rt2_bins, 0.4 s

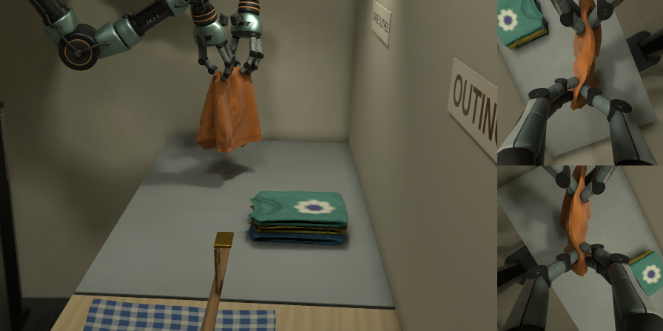R 581 -128 302, 25 26 -93, 85 -53 8, 4, tips 0 -11 146, 12 7 148, -12 13 146. L 636 -43 300, -12 -33 -94, -85 52 -8, 3, tips 0 8 146, 12 -9 148, -12 -16 146. Base. Camera 600 -1797 628, 3 94 -33, 100 -3 2

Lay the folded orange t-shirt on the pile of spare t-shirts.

0 130 130 126 128 128 135 255 128 128 128 128 128 128 128 128 128 129 132 128 128 128 133 255 128 128 128 128 128 128 128 128 128 128 128 128
